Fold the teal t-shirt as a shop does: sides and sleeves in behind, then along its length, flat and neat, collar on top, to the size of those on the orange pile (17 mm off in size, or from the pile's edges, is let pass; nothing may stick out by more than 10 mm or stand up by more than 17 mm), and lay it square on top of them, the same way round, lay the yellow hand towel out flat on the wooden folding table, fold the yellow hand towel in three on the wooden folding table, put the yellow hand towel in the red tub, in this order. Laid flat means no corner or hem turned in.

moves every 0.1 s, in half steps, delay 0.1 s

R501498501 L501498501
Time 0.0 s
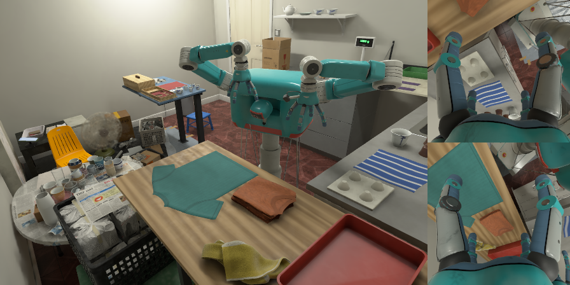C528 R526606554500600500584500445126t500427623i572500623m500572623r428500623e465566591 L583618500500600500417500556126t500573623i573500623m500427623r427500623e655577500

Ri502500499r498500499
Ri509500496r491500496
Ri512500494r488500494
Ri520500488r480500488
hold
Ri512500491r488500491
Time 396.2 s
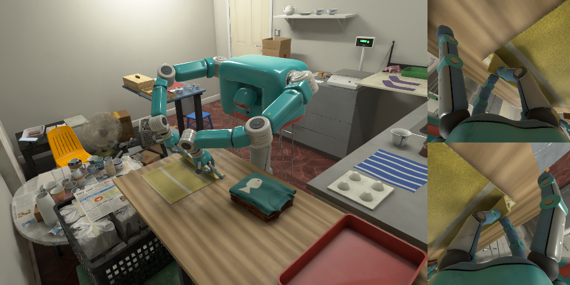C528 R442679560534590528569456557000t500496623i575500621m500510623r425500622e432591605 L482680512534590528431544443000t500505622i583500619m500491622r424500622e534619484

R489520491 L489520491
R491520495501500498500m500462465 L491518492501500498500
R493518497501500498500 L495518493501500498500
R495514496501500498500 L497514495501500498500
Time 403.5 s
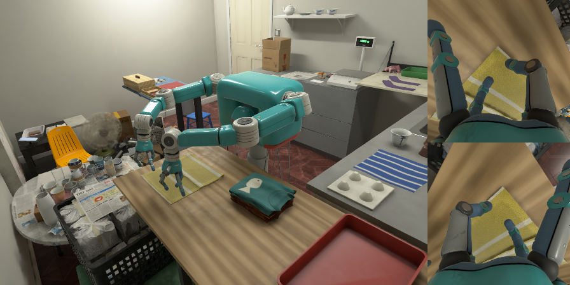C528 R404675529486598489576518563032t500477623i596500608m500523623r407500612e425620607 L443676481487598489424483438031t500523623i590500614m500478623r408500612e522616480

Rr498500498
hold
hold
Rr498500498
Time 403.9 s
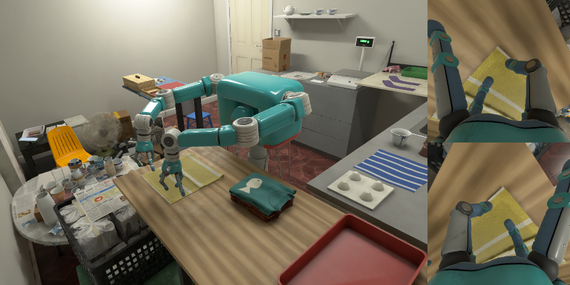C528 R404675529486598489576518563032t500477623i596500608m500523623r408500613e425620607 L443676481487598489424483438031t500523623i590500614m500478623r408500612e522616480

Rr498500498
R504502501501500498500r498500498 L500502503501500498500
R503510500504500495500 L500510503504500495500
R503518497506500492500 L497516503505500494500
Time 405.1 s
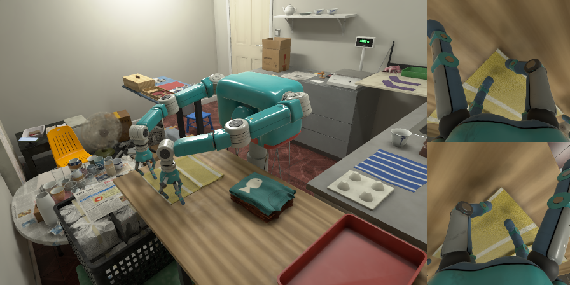C528 R405687528500600499577501564032t500477623i596500608m500523623r407500612e431626596 L442688482497600498423496437031t500523623i590500614m500478623r408500612e515623493

L502500501
Rr498500498
Rr498500498
Rr498500498
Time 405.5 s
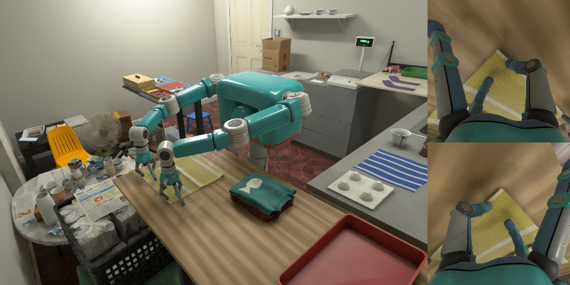C528 R405687528500600500577501564032t500477623i596500608m500523623r409500613e431626596 L442688482497600498423497437031t500523623i590500614m500478623r408500612e514623494

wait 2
R499494502r496500497
hold
R502496501
Rr497500497
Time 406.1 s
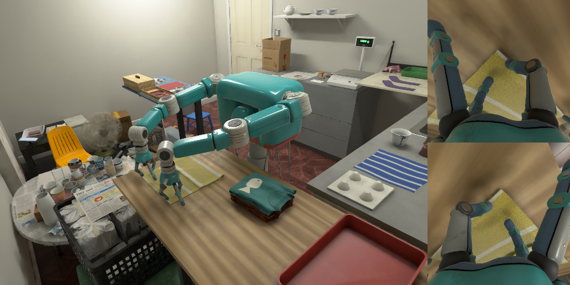C528 R405687528500600499577501564032t500477623i596500608m500523623r408500612e431626596 L442688482497600498423496437031t500523623i590500614m500478623r408500612e514623494

Rr497500497
R502502501501500498500r497500497 L502500501
R502508501r498500498 L502504501
R504512501 L500508503
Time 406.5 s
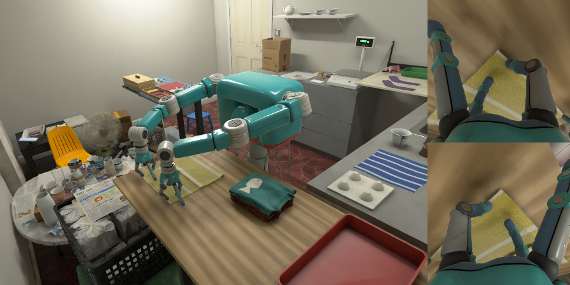C528 R405688528500600500577500564032t500477623i596500608m500523623r407500612e431626596 L442688482497600498423496437031t500523623i590500614m500478623r408500612e514623494

R503512503 L500510503
R502506501r498500498 L500506503
Rr498500498 L502502501
R502500501r498500498 L502498501
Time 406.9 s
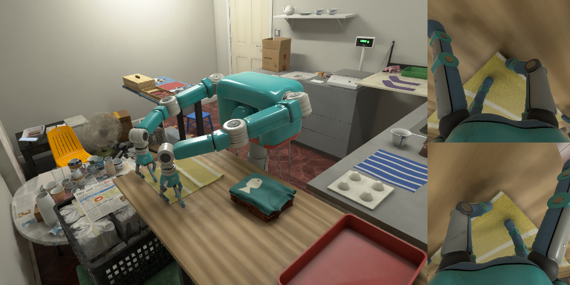C528 R405690528500600500577500564032t500478623i596500608m500523623r409500613e432628595 L442691482497600498423496437031t500523623i590500614m500478623r408500612e514625496

hold
hold
R502504501r496500497 L501500498501498498500
R502506501502502501500 L501500498503498497500m500499500
Rm500500501 L502500501
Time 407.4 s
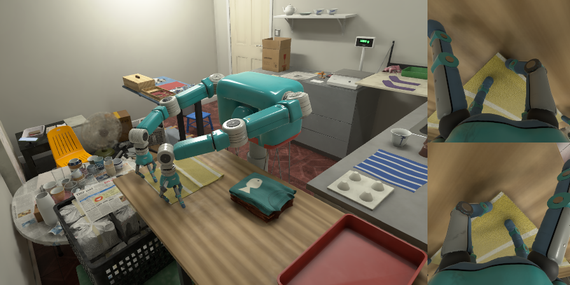C528 R405690528500600500577500564031t500478623i596500608m500523623r409500613e432628595 L442691482498600499423498436031t500523623i590500614m500478623r408500612e513625497

Rt500499501r497500497
Rr497500497
Rr497500497 Lm500498501
Rt500503500m500496500 Lt500496500i506500495m500502501r496500496
R503508503t500505500m500495500 L500500500500502500500t500495500m500504501
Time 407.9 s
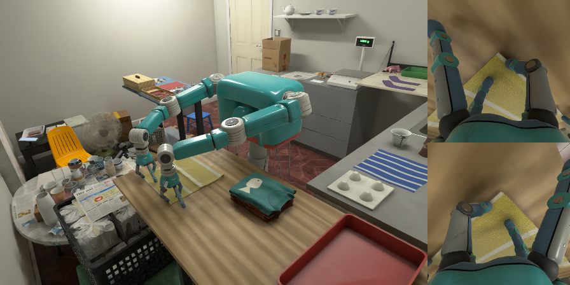C528 R405690528500600500578500563031t500478623i596500608m500522623r407500612e432628595 L442691482499600499423498436031t500523623i590500614m500478623r408500612e512625500

R503508505498498499500 L502500501t500495500
R505508507t500505500m500495500 L502500504t500495500m500505500
R505508507t500504500m500496500 L505502504t500495500m500505500
R507508508t500504500m500496500 L506502505t500495500m500505500
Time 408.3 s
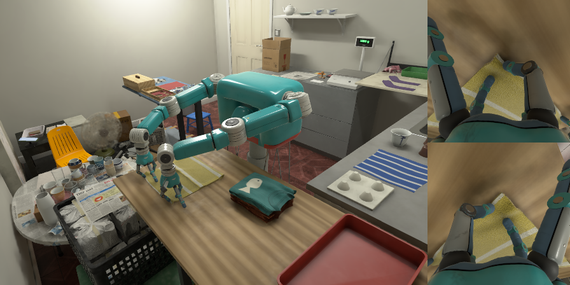C528 R406690528500600499577501564021t500483623i596500608m500517623r407500611e431628596 L442691482499600499423498437021t500517623i595500609m500482623r408500612e513625498

R508508509t500504500m500496500 L506500505t500495500m500505500
R508508509t500505500m500497501 L506500505501500498500t500495500m500505500
R507508508t500499500m500497501 L508502506t500495500m500505500
R507508508m500497501 L508502506t500495500m500505500
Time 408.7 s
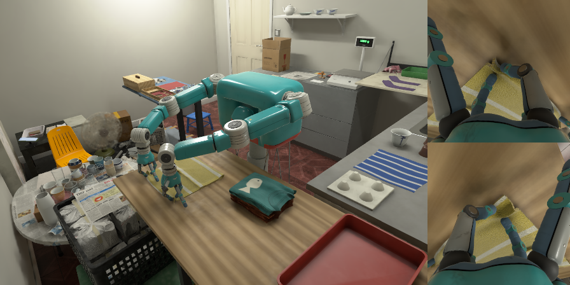C528 R407690529500600499577501564013t500486623i596500608m500513622r407500611e430628598 L443691483499600500423499437010t500511623i596500609m500488623r408500612e515625494

R508510509m500497501 L506500505t500495500m500504501
Rm500497501 L505500504t500494499m500504500
R507508508m500497501 L505502504t500496499m500505500
Rm500497501 L505502504500500497500t500498498m500507500
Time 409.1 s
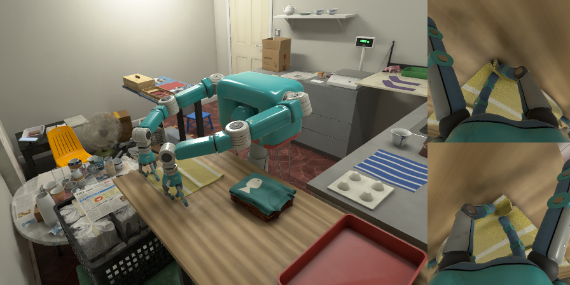C528 R407690530500600499577501564012t500482624i596500608m500508622r407500611e429628600 L444691484499600500423499437004t500509625i596500609m500491624r408500612e516625491

R505510507m500497501 L505502504t500491495m500509495
Rm500497501 Lt500479488i498500501m500523483r498500499
Rm500495503 Lt500469478i496500504m500534468r501500501
Rt500501500m500495503 Lt500468475i493500505m500537463r504500503
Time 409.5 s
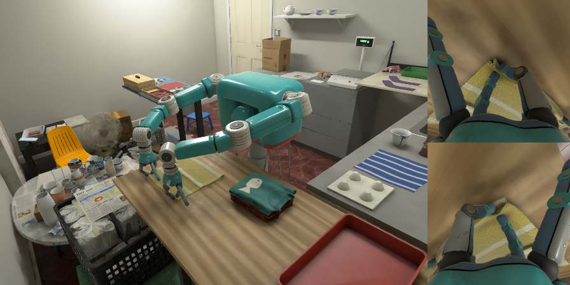C528 R408690530500600499577501564007t500483623i596500608m500504623r407500611e429628600 L445691485500600499423500437001t500508624i594500610m500493624r407500612e516625492

Rt500512495i498500502m500486491r498500498 Li494500505m500537464r506500504
Rt500523487i495500504m500475474r501500500 Lt500470476i495500504r506500504
Rt500530479m500468459r503500503 Li494500504r506500504
Rt500528480i495500504m500467462r505500504 Li496500503r506500504
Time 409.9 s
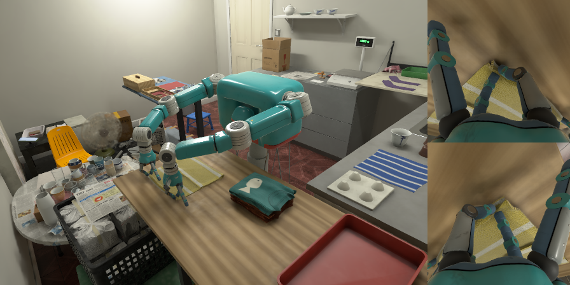C528 R408690531500600499577500564001t500486622i594500611m500501623r409500613e429628600 L445691485500600499423500437001t500507624i588500615m500493624r413500616e516625492

Rt500526482i495500504m500466464r504500503 Lr506500503
R500508503i495500504r504500503 Li498500501r505500503
R502500504i494500504 L503494500i499500500r504500502
R502492504502500501500i494500504r503500502 L504486501499500502500r505500502
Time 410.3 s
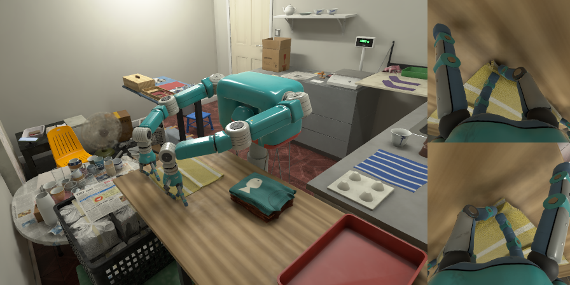C528 R408690531500600499577500564001t500487622i588500615m500501623r413500616e429628600 L445691485500600499423500437001t500507624i584500618m500493624r419500619e516625491

R503486505500500503500i494500504 L505478504499500504500i498500501r503500502
R505478507499500504500i494500503 L506474505499500504500i495500502r503500501
R507472508497500503500 L508472506497500503500i495500503r502500501
R507470508497500503500r501500501 L509472508497500503500i496500502r501500500
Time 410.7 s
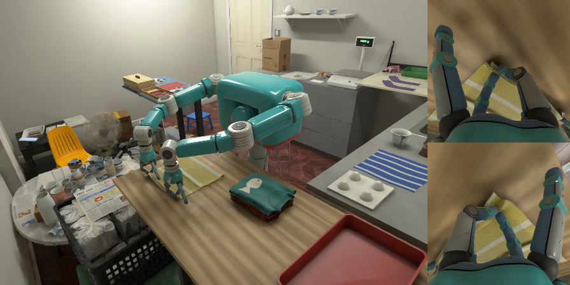C528 R409687531498600499577502564000t500488622i581500619m500502623r416500618e427627603 L446687485498600499423497437001t500507624i580500620m500493624r423500621e519623485

R508470509496502505500i496500502 L512470507496500505500i496500502r501500500
R512468510496500505500i496500502 L515468510496500505500i497500501
R516468513496500505500r500500499e487480526 L517468514496500505500
R519468515496500505500 L517468514496500505500
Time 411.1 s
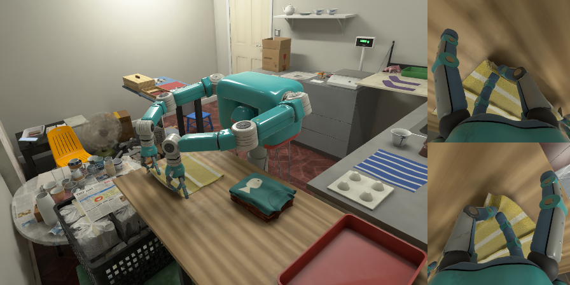C528 R411681533495600496577506564000t500488622i577500621m500501623r417500619e425623608 L448681487495600496423493437000t500507624i576500622m500493624r425500622e523619479

R520470516495500506500 L519470515496500505500i499500500
R522472518495500506500 L522472518495500506500
R523474519495500506500 L525474520494500508500
R525474520494500508500 L525474520494500508500
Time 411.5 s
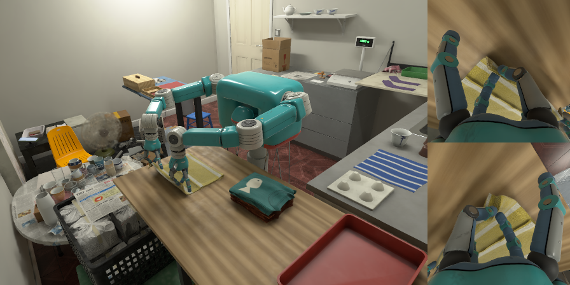C528 R415675536491599493577512563000t500488622i576500622m500501623r419500620e422621614 L452675490490599492423487437000t500507624i575500622m500493623r425500622e528616474

R526476521492500509500 L526476521494500508500
R527480524494500508500 L528480523494500508500
R530484524494500508500 L531484525494500508500
R531486525494500508500 L531486525494500508500
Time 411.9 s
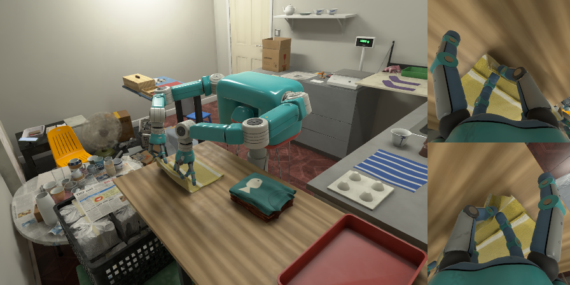C528 R419671540485598488576519562000t500488622i576500622m500501623r419500620e421619619 L456671494485598488424480438000t500507624i575500622m500493623r425500622e531613471

R531488525494500508500 L533488526495500506500
R533488526494500508500 L534490528493500505500
R533492526494500508500 L534492528492500507500
R534496528495500506500 L533496526494500508500
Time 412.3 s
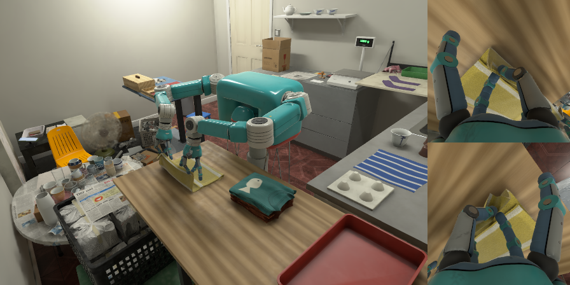C528 R426669546479596484574526561000t500488622i576500622m500501623r419500620e420618625 L463669499480597484425474439000t500507624i575500622m500493623r425500622e534612468

R534502528495500506500 L533502526495500506500
R533506526495500506500 L533506526495500506500
R531508525495500506500 L533508526494500508500
R530510524495500506500 L531510525494500508500
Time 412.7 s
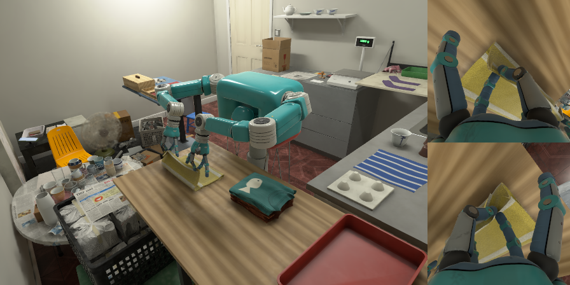C528 R433670551475595479573533560000t500488622i576500622m500501623r419500620e419619630 L470669505474594479427467440000t500507624i575500622m500493623r425500622e536611466

R530512524495500506500 L530512524495500506500
R528512523495500506500 L527514524496500505500
R526516521495500506500 L526516521496500505500
R525518520495500506500 L525518520496500505500
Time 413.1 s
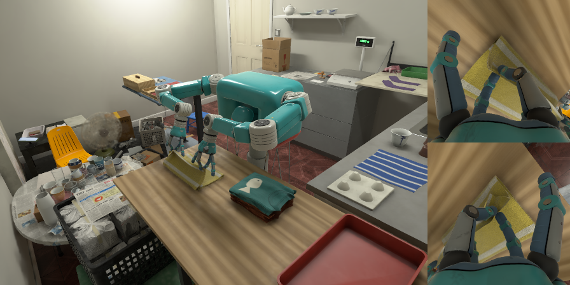C528 R439673557470592475571539559000t500487622i576500622m500501623r419500620e419622633 L476673510469592475429460442000t500507624i575500622m500493623r425500622e536614466

R522518518496500505500 L522518518496500505500
R520518516496500505500 L520520516496500505500
R517520514 L517520514496500505500
R516520513497500503500 L516518513
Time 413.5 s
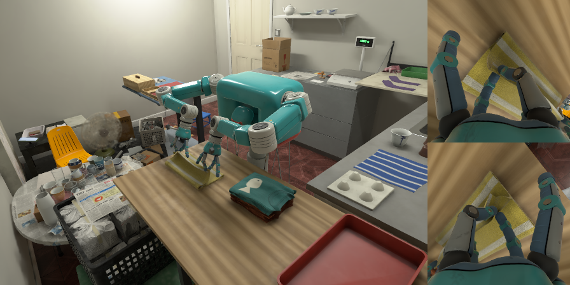C528 R443677560467590473570543557000t500487622i576500622m500501623r419500620e419625634 L480677513466590473430457443000t500507624i575500622m500494623r425500622e536617467

R514520511497500503500 L514518511497500503500
R512518510 L512518510
R511516509499500502500 L511518509499500502500
R509514508 L509516508497500500500
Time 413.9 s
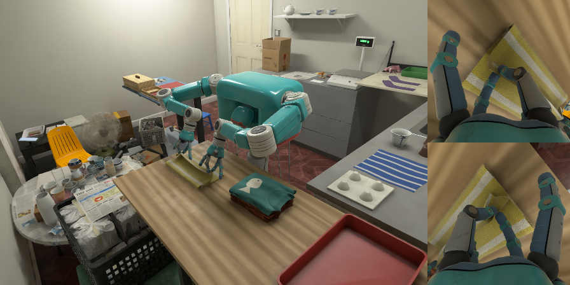C528 R446682562465589471569545557000t500487622i576500622m500501623r419500620e420629635 L483681516464589471431454444000t500507624i575500622m500494623r425500622e535620467

R505508504499500502500
hold
hold
hold
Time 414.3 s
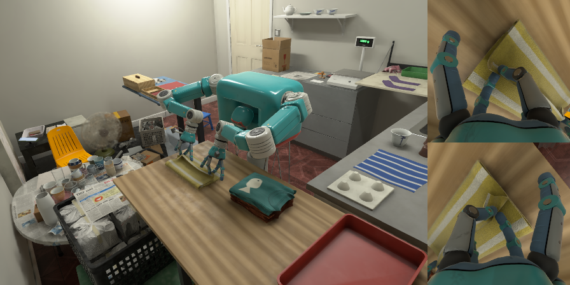C528 R447684563464589471569546556000t500487622i576500622m500501623r419500620e420630635 L484684517464588470431453444000t500507624i575500622m500494623r425500622e535622468

hold
R505494504499500502500 L507500503
R509492508 L512502507500500503500
R511494509 L514502509
R511498509 L511500509500500500500
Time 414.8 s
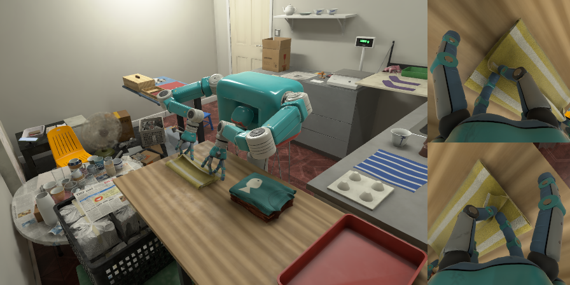C528 R448683564464588470568547556000t500487622i576500622m500501623r419500620e420630635 L486684518463588471432453444000t500507624i575500622m500494623r425500622e535623468

hold
hold
hold
R502496501t500525482m500467465 L503498503501498498500i501500500m500536466
R503496503501500498500t500515490i505500497m500479480 L503496503501498496500t500483486i506500498m500524479r495500498
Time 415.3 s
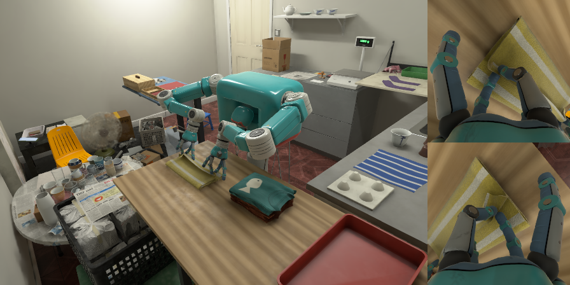C528 R449684564464588470568547556000t500487622i576500622m500501623r419500620e421631635 L486684518463588471432453444000t500507624i575500622m500494623r425500622e535623468

R505496504504500495500t500493499i513500493m500507496r492500494 L505496504502500494500t500507497i514500493m500496496r489500494
R505494504505500494500t500478501i516500491m500532500r487500491 L506494505505500494500t500523499i515500491m500472500r484500491
R507494503506500492500t500474502i514500491m500536501r487500491 L508494506506500492500t500529500i512500492m500467501r486500491
R509494505509500489500i508500494m500533503 L508494506509500489500t500526501i507500494m500470502r489500492
